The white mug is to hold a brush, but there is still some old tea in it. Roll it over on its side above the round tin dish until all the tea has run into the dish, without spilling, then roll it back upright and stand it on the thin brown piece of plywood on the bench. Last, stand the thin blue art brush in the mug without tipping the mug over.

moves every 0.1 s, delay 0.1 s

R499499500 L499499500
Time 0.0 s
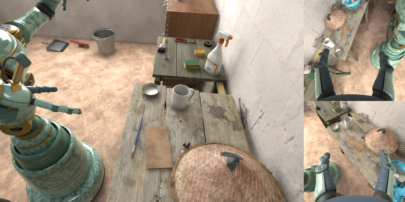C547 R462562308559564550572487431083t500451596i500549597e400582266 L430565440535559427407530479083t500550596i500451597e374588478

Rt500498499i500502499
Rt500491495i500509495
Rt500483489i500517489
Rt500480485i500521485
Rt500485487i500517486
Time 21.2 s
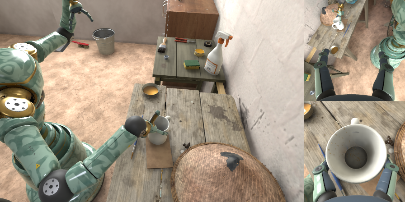C547 R512644349543574551577499436071t500462597i500543596e446623286 L430585440535559427407530480083t500550596i500451597e389617477

hold
R499499500
hold
hold
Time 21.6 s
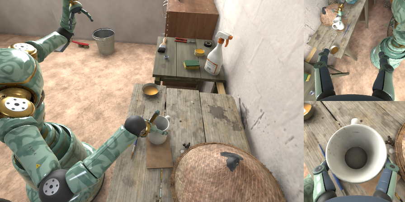C547 R512644349543574551577499436071t500462597i500543596e446623287 L429585440535559427407530480083t500550596i500451597e389617477

Rt500526498i500454491
Rt500499500i500491501
R499499500t500498500i500502500
Rt500497500i500505500
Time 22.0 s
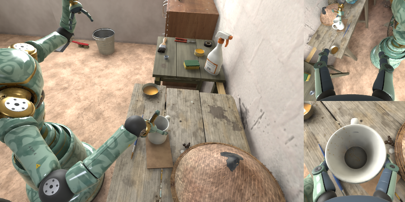C547 R512644349543574551577499436075t500458597i500543596e446623287 L430585440535559427407530480083t500550596i500451597e389617477

Rt500493500i500511499
Rt500486497i500512497
Rt500489497i500505499
Rt500495498
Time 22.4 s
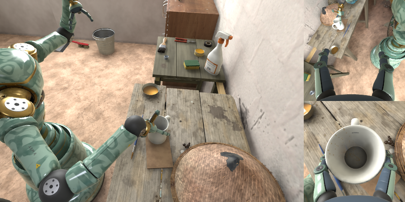C547 R512644350543574551577499436083t500446595i500555594e446623287 L429585440535559427407530480083t500550596i500451597e389617477

Ri500498501
Rt500501500
hold
hold
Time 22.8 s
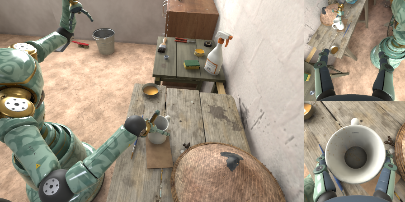C547 R512644350543574551577499436083t500447594i500553595e446623287 L429585440535559427407530480083t500550596i500451597e389617477

hold
hold
R498497498
R495493496
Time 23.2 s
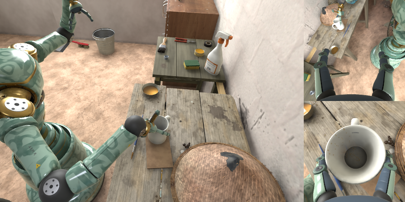C547 R512643349543574551577499436083t500447594i500553595e446622286 L430585440535559427407530480083t500550596i500451597e389617477

R491486492
R487478487
R481475483500496500500t500510502i500485502
R474476481500491501500t500513502
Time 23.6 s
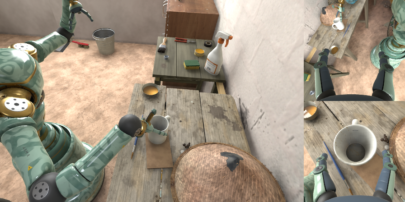C547 R506635344542574552578499438083t500449595i500551596e441618281 L429585440535559427407530480083t500550596i500451597e389617477

R468481482499485501500i500489501
R463488483498480500500t500510500i500489499
R466499486499478500500t500508500i500489500
R475512490499481501500i500488500
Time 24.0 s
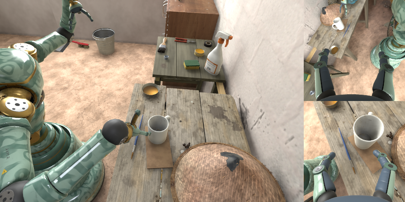C547 R492631337526575560592499461060t500463596i500534597e430609274 L429585440535559427407530480083t500550596i500451597e389617477

R486525493499485501500t500505500i500488500
R495535495499488500500t500505500i500495500
R500538499500491500500t500506500i500495500
R501534504500494500500t500508500i500497500
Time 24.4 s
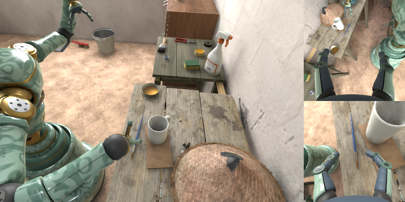C547 R489645335514576563598499479044t500470596i500525597e429610273 L430585440535559427407530480083t500550596i500451597e389617477

R500526506499496500500t500508500i500497500
R500516506t500508499i500482496
R500507504t500503500i500499500
hold
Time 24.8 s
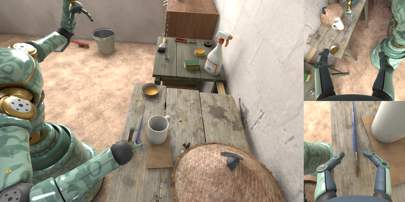C547 R489653337511577563599499483025t500479596i500514595e431613275 L430585440535559427407530480083t500550596i500451597e389617477

hold
R499499500
hold
R500501502t500505499i500493499
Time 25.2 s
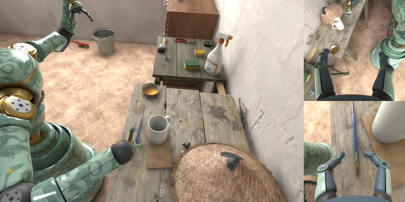C547 R489653337512577563599499483033t500478596i500521597e432613275 L429585440535559427407530480083t500550596i500451597e389617477

R501505504t500519494i500473489
R501509508t500507498i500489497
R501513512t500520491i500474485
R502514513t500492503i500513505
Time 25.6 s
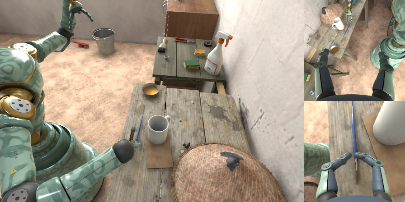C547 R490658341512577563599499483000t500494592i500501590e434616276 L430585440535559427407530480083t500550596i500451597e389617477

R501512510
R500508507
R500504504
R500502502
